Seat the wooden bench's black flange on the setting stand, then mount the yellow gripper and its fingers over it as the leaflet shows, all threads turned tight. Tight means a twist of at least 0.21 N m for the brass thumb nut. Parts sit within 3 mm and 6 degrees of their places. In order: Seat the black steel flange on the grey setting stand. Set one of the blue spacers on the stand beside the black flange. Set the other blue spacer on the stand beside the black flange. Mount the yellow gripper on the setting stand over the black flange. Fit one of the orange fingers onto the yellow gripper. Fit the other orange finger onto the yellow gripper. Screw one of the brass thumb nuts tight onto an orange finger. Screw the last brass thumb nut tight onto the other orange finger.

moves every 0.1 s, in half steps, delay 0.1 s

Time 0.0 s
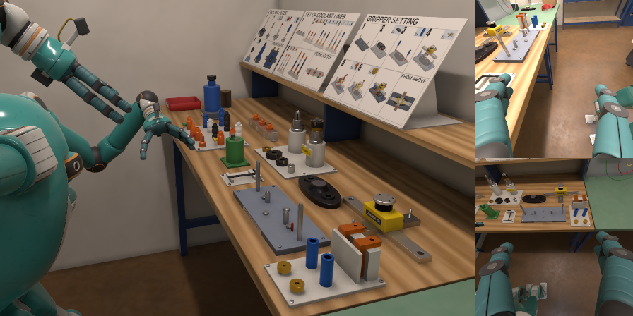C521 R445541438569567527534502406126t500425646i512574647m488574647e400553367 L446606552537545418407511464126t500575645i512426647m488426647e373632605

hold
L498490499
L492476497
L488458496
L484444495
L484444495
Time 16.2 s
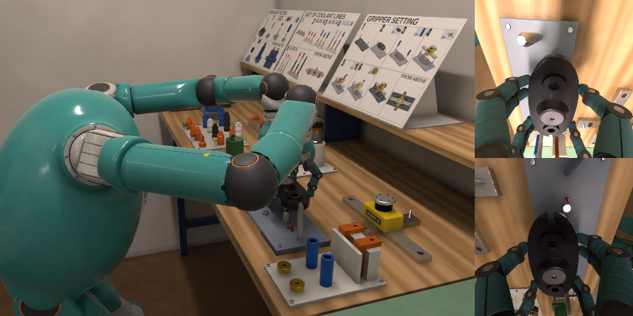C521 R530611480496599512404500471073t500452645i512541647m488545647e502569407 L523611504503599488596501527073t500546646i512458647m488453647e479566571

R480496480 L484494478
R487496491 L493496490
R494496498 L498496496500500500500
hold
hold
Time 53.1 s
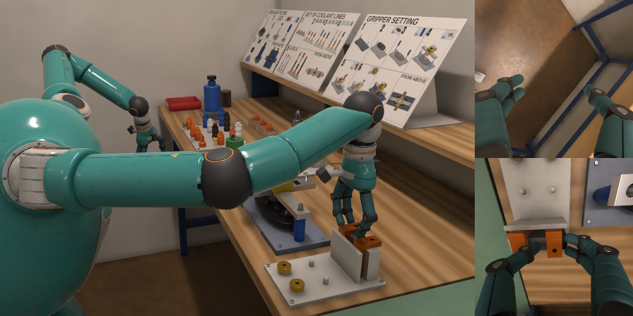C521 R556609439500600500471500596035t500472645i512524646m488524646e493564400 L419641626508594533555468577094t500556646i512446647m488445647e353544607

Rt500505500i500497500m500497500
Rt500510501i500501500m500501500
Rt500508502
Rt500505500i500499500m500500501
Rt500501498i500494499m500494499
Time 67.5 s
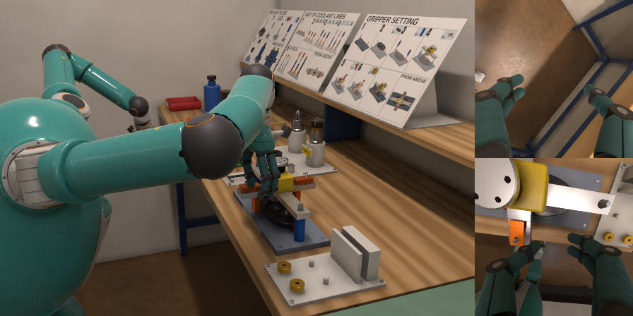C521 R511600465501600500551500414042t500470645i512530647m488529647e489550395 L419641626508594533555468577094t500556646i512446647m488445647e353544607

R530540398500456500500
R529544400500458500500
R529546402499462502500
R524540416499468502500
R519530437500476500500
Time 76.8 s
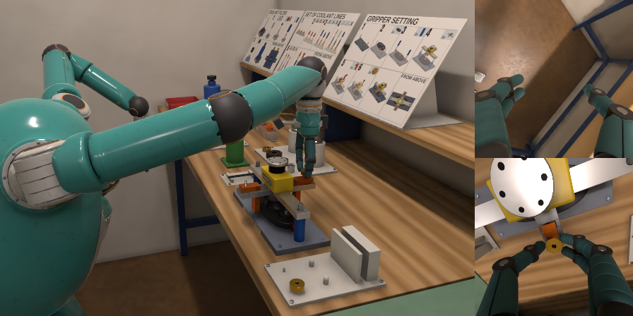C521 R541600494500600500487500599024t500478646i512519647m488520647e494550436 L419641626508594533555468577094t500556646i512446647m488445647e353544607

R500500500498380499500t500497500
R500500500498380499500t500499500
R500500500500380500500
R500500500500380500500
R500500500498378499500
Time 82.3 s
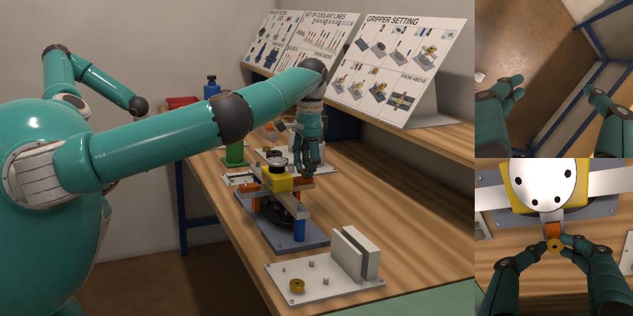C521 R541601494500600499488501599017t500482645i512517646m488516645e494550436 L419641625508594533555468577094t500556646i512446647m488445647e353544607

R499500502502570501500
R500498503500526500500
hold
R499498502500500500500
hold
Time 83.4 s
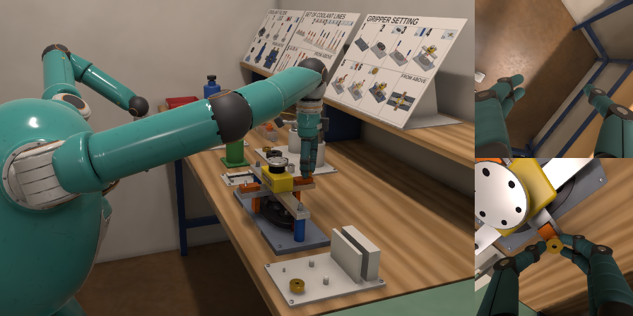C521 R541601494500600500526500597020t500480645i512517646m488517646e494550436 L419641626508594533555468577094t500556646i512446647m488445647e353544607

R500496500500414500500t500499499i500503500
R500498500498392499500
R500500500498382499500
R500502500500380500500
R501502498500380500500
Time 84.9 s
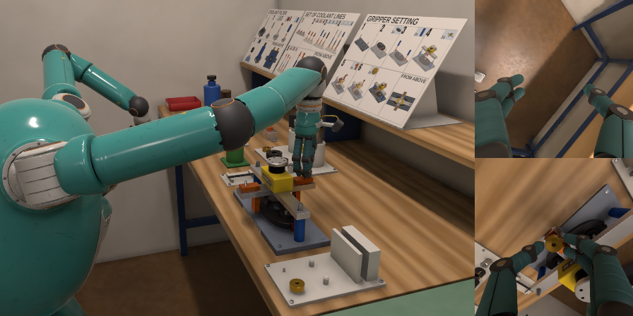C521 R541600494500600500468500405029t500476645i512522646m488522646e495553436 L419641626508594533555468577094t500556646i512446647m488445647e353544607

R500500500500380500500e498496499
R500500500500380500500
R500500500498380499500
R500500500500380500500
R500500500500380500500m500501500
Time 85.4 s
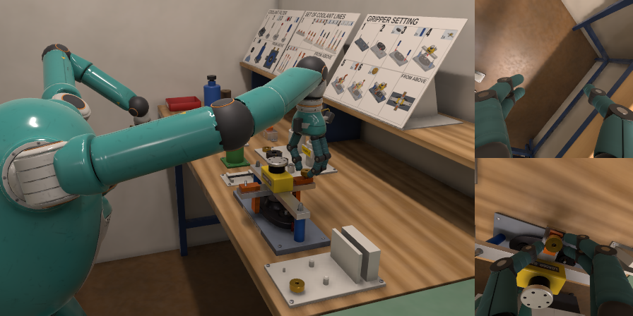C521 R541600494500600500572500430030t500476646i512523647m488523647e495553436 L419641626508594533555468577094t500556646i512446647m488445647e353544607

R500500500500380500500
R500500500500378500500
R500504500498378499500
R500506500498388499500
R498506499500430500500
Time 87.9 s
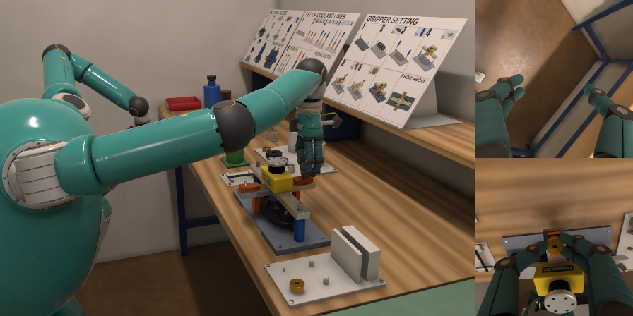C521 R541601494500600500512500401018t500482645i512516646m488517646e495554436 L419641626508594533555468577094t500556646i512446647m488445647e353544607

R501500498500620500500
R500500500500622500500e497488500
R500500500500622500500
R498498499500620500500
R498500499502620501500t500518493m500488496
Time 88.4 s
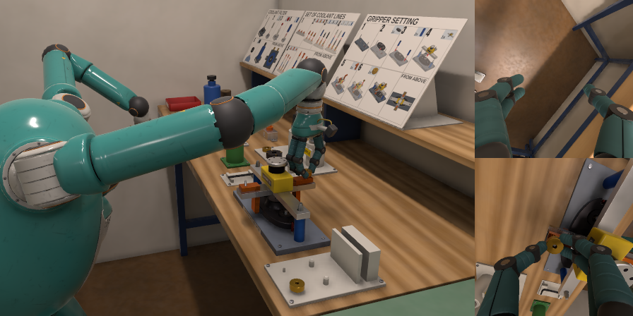C521 R541601494500600499416500446018t500482645i512516646m488517646e494552436 L419641626508594533555468577094t500556646i512446647m488445647e353544607

R500500500502620501500
R500500500500620500500
R498500499500620500500
R497500500500620500500
R499500502500620500500
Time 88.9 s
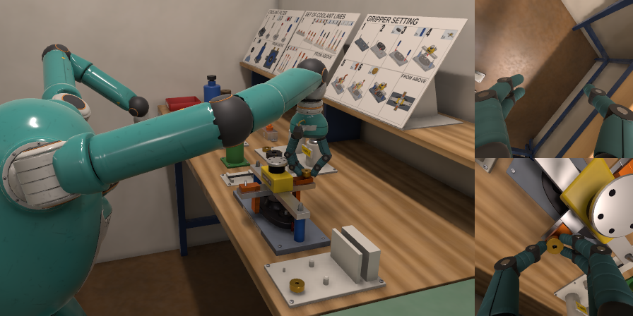C521 R541601494500600500415500553018t500482645i512516646m488517646e494551435 L419641626508594533555468577094t500556646i512446647m488445647e353544607

R499500502500620500500t500517493i500488496m500490496
R499500502500620500500
R499500502500620500500
R499500502500612500500
R499500502503572500500
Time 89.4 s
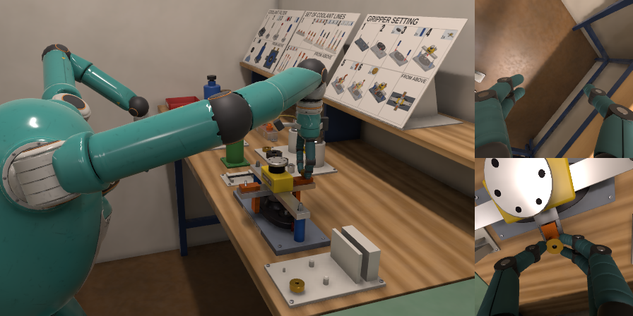C521 R541601494500600499510501600018t500481645i512516646m488517646e494550436 L419641625508594533555468577094t500556646i512446647m488445647e353544607

hold
R499500502500504500500
hold
Rt500513495i500491497m500492498
R500500503500494500500t500504498i500497499m500497499
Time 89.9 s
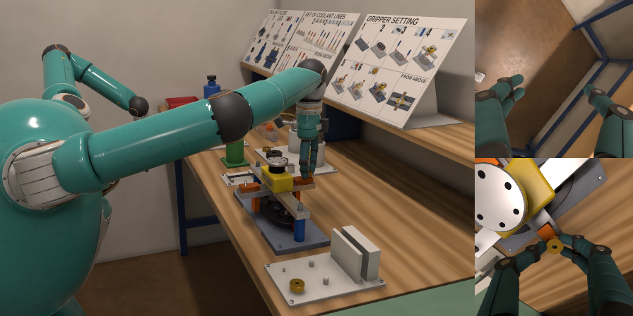C521 R541601494500600500531500595018t500481645i512516646m488517646e494550435 L419641626508594533555468577094t500556646i512446647m488445647e353544607

R500498503500484500500t500499500i500501500m500501500
R499496502500462500500t500498500i500502500m500502500
R500492500500440500500t500498500i500504500m500504500
R503494500500414500500t500497500i500504500m500504500
R502498501498392499500
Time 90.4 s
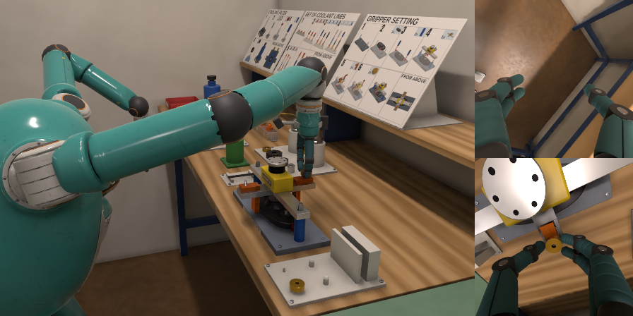C521 R541600494500600500497500600024t500478646i512519646m488520646e494550436 L419641626508594533555468577094t500556646i512446647m488445647e353544607

R500502500498382499500i500502500
R498500499500380500500i500502500m500501500
R500500497500380500500i500502500m500501500
R500500500498380499500i500502500
R500500500498380499500m500501501
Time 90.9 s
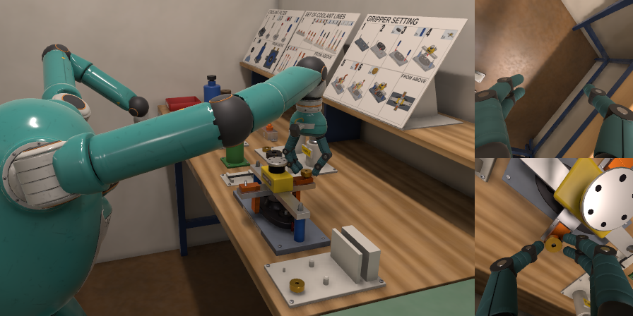C521 R541600494500600500409500542029t500476646i512522646m488522646e494551435 L419641626508594533555468577094t500556646i512446647m488445647e353544607

R500500500500380500500
R500500500500380500500
R498502499498380499500
R500500500498380499500
R500502500500380500500m500502500
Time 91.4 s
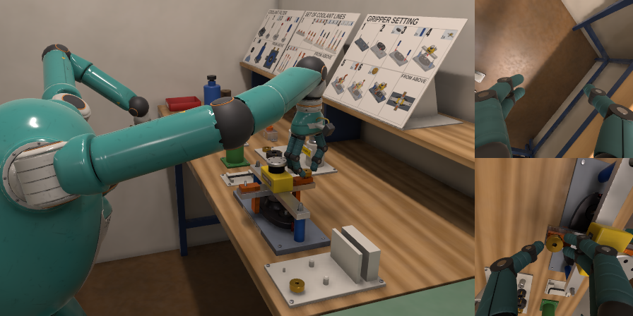C521 R541600494500600500422500437030t500476646i512523646m488522647e494552436 L419641626508594533555468577094t500556646i512446647m488445647e353544607

R500500500500380500500
R501498498498380499500
R500498500500380500500
R500500500500380500500
R500502500500378500500
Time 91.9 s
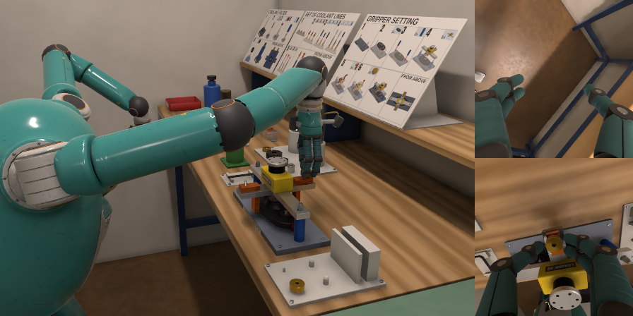C521 R541600494500600500523500403030t500476646i512523646m488523647e495554436 L419641626508594533555468577094t500556646i512446647m488445647e353544607

R500500500500380500500
R500500500500380500500
R500500500498380499500
R500500500498380499500
R500500500500380500500
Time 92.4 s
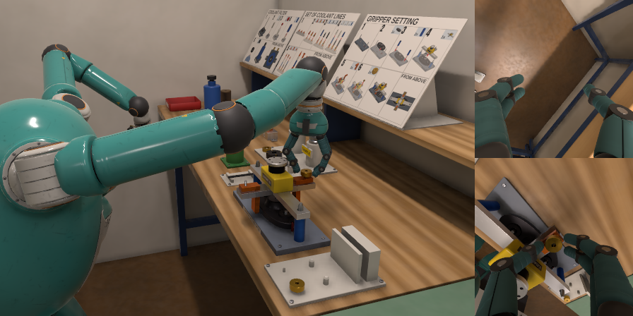C521 R541600494500600499598500479030t500476646i512523646m488523647e495555436 L419641626508594533555468577094t500556646i512446647m488445647e353544607

R500504500500380500500
R500508500500388500500
R498508499500428500500
hold
R500500500500496500500
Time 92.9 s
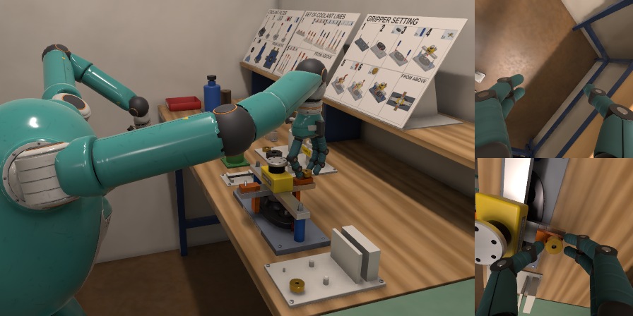C521 R541601494500600500579500562030t500476646i512523646m488523647e495556436 L419641626508594533555468577094t500556646i512446647m488445647e353544607

hold
R500500500
Rt500505500i500496500m500495500
R500500500500502500500
R500500500500506500500t500506500i500495500m500494500
R500500500500512500500t500501500i500495500m500495500
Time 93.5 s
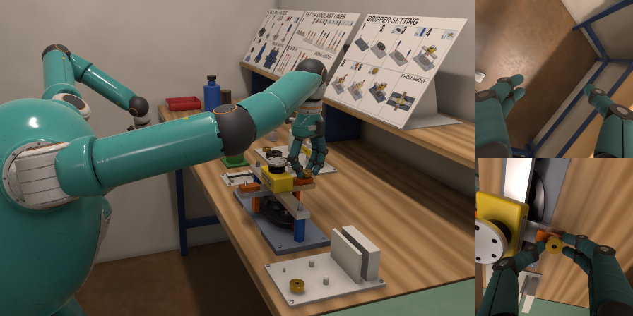C521 R541601494500600500579500561024t500479646i512520646m488520647e495556436 L419641626508594533555468577094t500556646i512446647m488445647e353544607

R502500501500518500500t500506498i500497499m500496499
R502500501500532500500t500515494i500491497m500490496
R500500500500552500500t500520491i500489495m500487494e498492499
R499500502500582500500t500517493i500492497m500491496
R500502503501608498500t500517493i500491497m500492497
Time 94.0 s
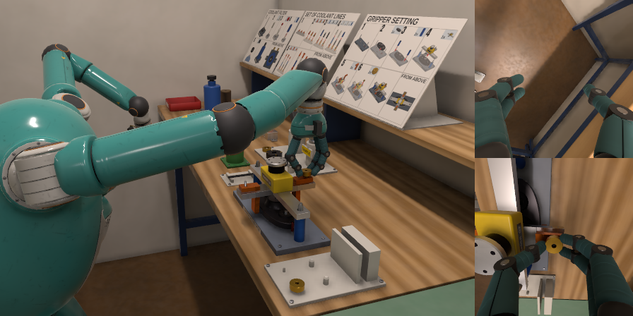C521 R541601494499600500595501532018t500480646i512517646m488515645e495555436 L419641625508594533555468577094t500556646i512446647m488445647e353544607

R500502503500618497500t500519491i500490496m500491496
R500498503500620497500t500521491i500487496m500488496
R502498501501620498500i500486494m500487495
R502498501501620498500t500522490i500485494m500486495
R503498500500622500500t500521490
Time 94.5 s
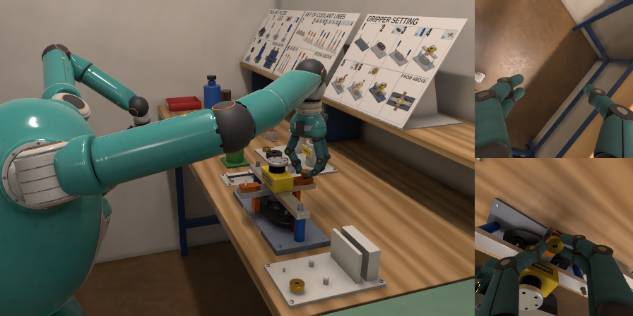C521 R540601494500600500572500430018t500482645i512517646m488516646e495554436 L419641626508594533555468577094t500556646i512446647m488445647e353544607

R503498500502622501500
R503498500501622498500
R501498498501620498500
R502498497500620500500
R502500497502620501500
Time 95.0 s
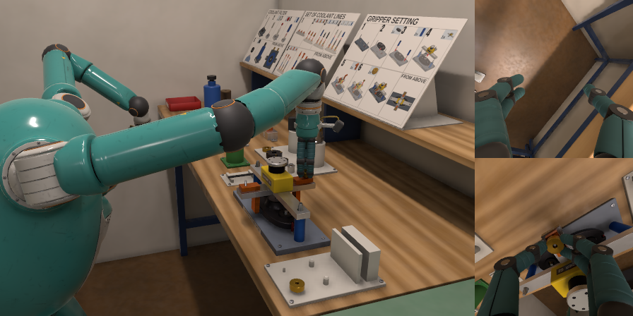C521 R541601494500600500468500405017t500482645i512517646m488516646e495554435 L419641626508594533555468577094t500556646i512446647m488445647e353544607

R501500498502620501500
R500500497500622500500
R500500497500620500500
R500500497500620500500
R500500497502620501500
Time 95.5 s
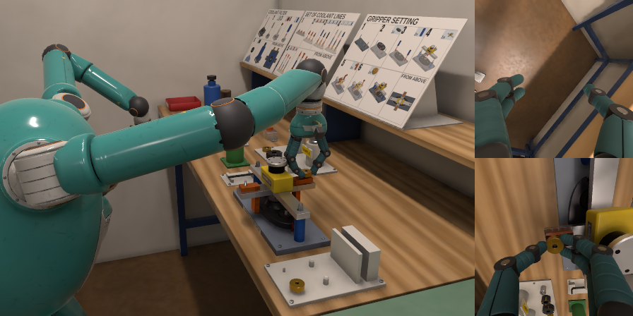C521 R541601494500600500401500488017t500482645i512517646m488516646e495553436 L419641626508594533555468577094t500556646i512446647m488445647e353544607

R498500499500620500500
R498500499500620500500e497488500
R497500500500622500500
R497500500502622501500
R497500500502620501500
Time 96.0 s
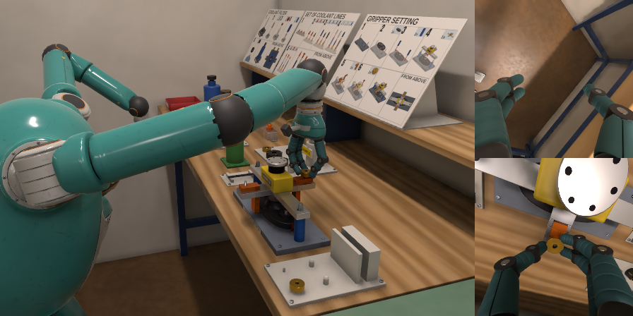C521 R541601494500600499447501585017t500482645i512517646m488516646e494551436 L419641626508594533555468577094t500556646i512446647m488445647e353544607

R497500500500618500500
R498500503500612500500
R498500503500572500500
hold
hold
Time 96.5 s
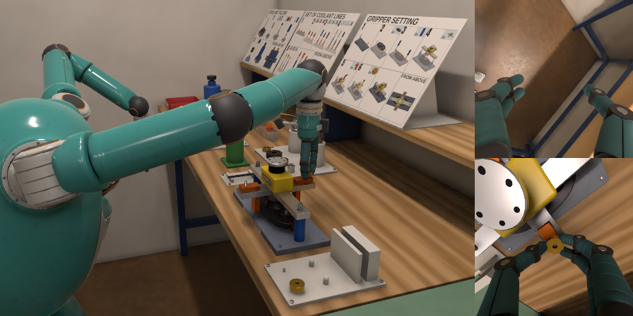C521 R541601494500600499531501595017t500482645i512517646m488516646e494550435 L419641625508594533555468577094t500556646i512446647m488445647e353544607

hold
R499498502500494500500t500511496i500492498m500493498
R498498503500484500500t500501500i500499500m500499500
R498494503500464500500t500498500i500501500m500501500
R498492503500440500500t500498500i500503500m500503500
R499494502500412500500t500498500i500504500m500504500
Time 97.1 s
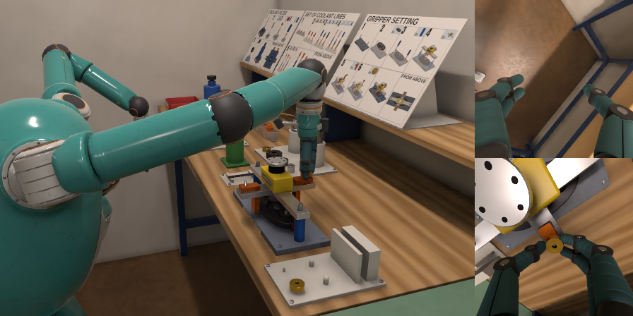C521 R541601494500600499518501598021t500479646i512518646m488517646e494550435 L419641626508594533555468577094t500556646i512446647m488445647e353544607

R500498500500390500500t500499500i500503500
R502500501500382500500t500499499
R502500501498380499500
R500500500498380499500
R500500500498380499500
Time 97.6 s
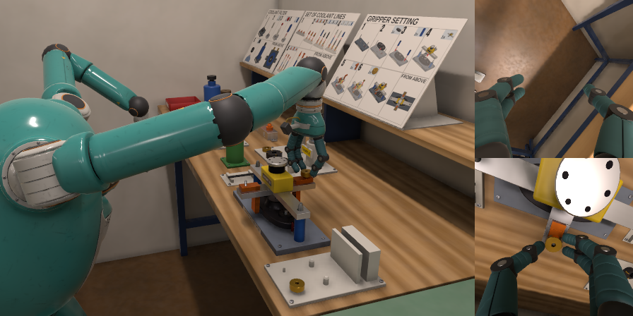C521 R541600494500600500429500570027t500477645i512521646m488521646e494551436 L419641626508594533555468577094t500556646i512446647m488445647e353544607

R501500498500380500500
R500500500500380500500m500501500
R500500500498380499500t500499500i500501500m500502500
R498500499498380499500
R500500500500380500500
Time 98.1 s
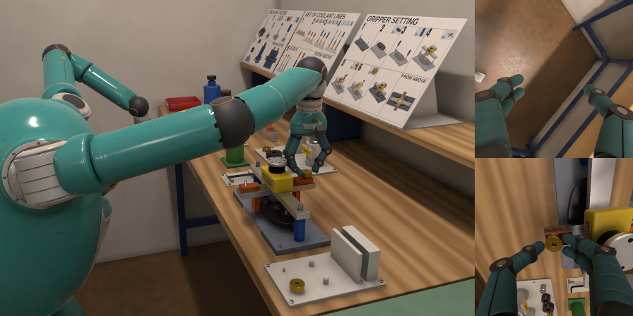C521 R541600494500600500406500466027t500477645i512521646m488521646e494552436 L419641626508594533555468577094t500556646i512446647m488445647e353544607

R500502497500380500500m500502500
R500500500498380499500t500500501i500501501
R500498500498380499500
R500500500500380500500m500501500
R500500500500378500500t500499500
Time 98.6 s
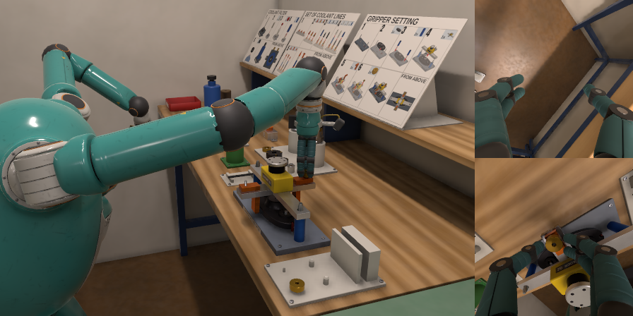C521 R541600494500600500490500401030t500476645i512523647m488523646e495553436 L419641626508594533555468577094t500556646i512446647m488445647e353544607

R500500500500378500500
R500500500500380500500
R500500500498380499500
R500500500498380499500
R500500500500380500500
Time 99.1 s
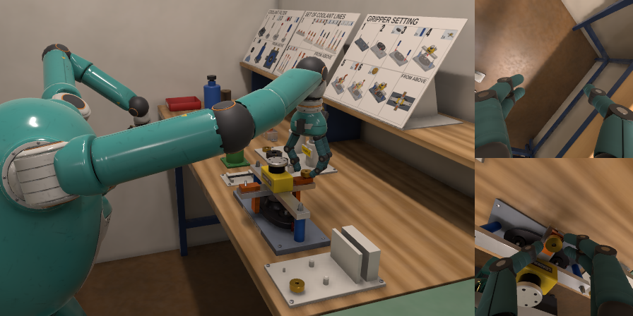C521 R541600494500600500586500448031t500475645i512523647m488523646e495554436 L419641626508594533555468577094t500556646i512446647m488445647e353544607

R500502500500380500500
R500504500500380500500
R498508499498388499500
R497510498498430499500
R498504499500474500500
